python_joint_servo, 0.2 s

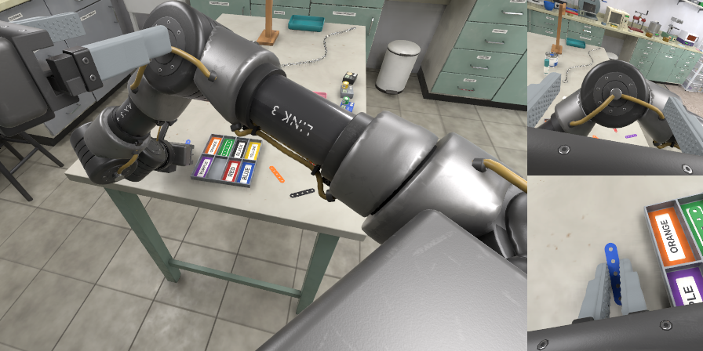R joints 102 -10 -142 76 -75 -14 44, 672 -193 18, 54 -57 -62, -72 -69 0, 12. L joints 97 18 -51 135 -62 -32 -39, 409 -86 415, 40 -91 -11, -91 -41 7, 110. Torso joints 620. Camera 114 -46 514, 54 -39 -74, -59 -81 0
right.servo_j([1.781, -0.177, -2.481, 1.320, -1.315, -0.245, 0.774])
right.gripper.move(0.012)
left.servo_j([1.701, 0.307, -0.891, 2.357, -1.078, -0.562, -0.687])
left.gripper.move(0.110)
torso.move(0.620)

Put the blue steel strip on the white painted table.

right.servo_j([1.770, -0.173, -2.470, 1.316, -1.324, -0.259, 0.773])
right.gripper.move(0.000)
left.servo_j([1.701, 0.308, -0.890, 2.357, -1.077, -0.562, -0.687])
